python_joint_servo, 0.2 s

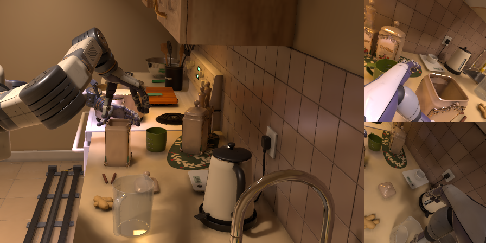R joints 2 107 31 137 -85 76 -125, 389 -288 341, 0 0 -100, 100 0 0, 96, tips 15 -12 123, 21 106 124, 4 106 125, -13 107 122, -28 104 102. L joints 61 41 -65 59 143 -63 -21, 623 155 140, -42 -79 -45, -85 51 -11, 96, tips 15 31 111, 21 -124 112, 4 -126 112, -13 -125 109, -29 -121 89. Torso joints 779. Base. Camera -233 -1356 704, 59 75 -30, 79 -61 4
right.servo_j([0.028, 1.868, 0.537, 2.383, -1.476, 1.327, -2.176])
right.gripper.move(0.096)
right.move_thumb(0.015, -0.012, 0.123)
right.move_index(0.021, 0.106, 0.124)
right.move_middle(0.004, 0.106, 0.125)
right.move_ring(-0.013, 0.107, 0.122)
right.move_little(-0.028, 0.104, 0.102)
left.servo_j([1.064, 0.709, -1.132, 1.037, 2.496, -1.107, -0.360])
left.gripper.move(0.096)
left.move_thumb(0.015, 0.031, 0.111)
left.move_index(0.021, -0.124, 0.112)
left.move_middle(0.004, -0.126, 0.112)
left.move_ring(-0.013, -0.125, 0.109)
left.move_little(-0.029, -0.121, 0.089)
torso.move(0.779)
base.move(0.000, 0.000, 0.000)

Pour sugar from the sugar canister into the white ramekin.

left.servo_j([1.003, 0.692, -1.120, 1.043, 2.486, -1.076, -0.401])
left.move_thumb(0.015, 0.026, 0.114)
left.move_index(0.021, -0.120, 0.114)
left.move_middle(0.004, -0.123, 0.113)
left.move_ring(-0.013, -0.123, 0.112)
left.move_little(-0.028, -0.119, 0.091)
